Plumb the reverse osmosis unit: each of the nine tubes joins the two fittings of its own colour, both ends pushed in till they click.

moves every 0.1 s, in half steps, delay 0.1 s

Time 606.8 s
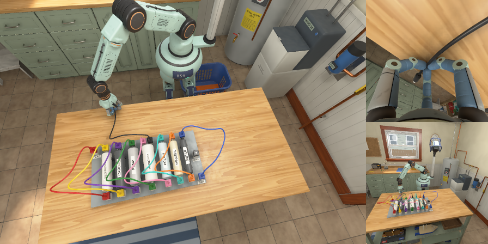C564 R402735380500600500409500458004t500490633i508505633m491506634e448610420

hold
hold
R500502500
hold
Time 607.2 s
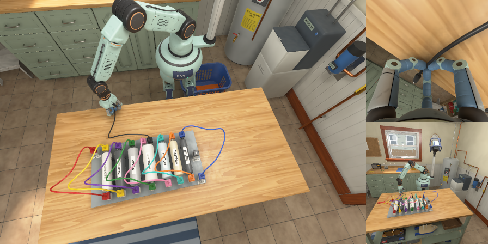C564 R402735380500600500409500458004t500490633i508506633m491506634e448611420

hold
hold
R500502500
R500500500
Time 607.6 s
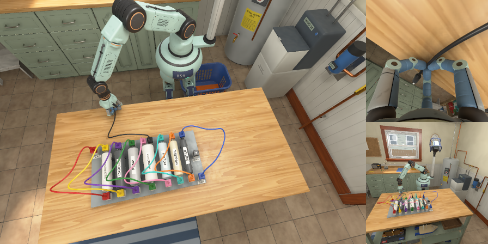C564 R402735380500600500409500458004t500490633i508506633m491506634e448611420

R500492500
R502482501
R506472499500502500500
R511466496500508500500
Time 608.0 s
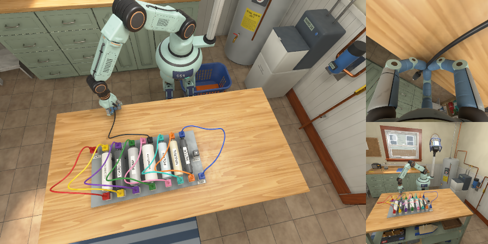C564 R402734380500600500409500458004t500490633i508506632m491506634e449610420

R526470489500516500500
R539474484502524501500
R550484480502530501500
R557492477500536500500
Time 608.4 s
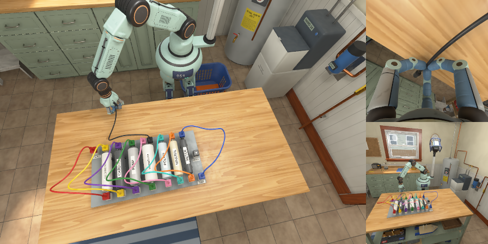C564 R407727378500600500405500468004t500490633i508506632m491506634e454604421

R558498476500538500500
R557502477501536498500
R558508478501536498500
R558514478500536500500
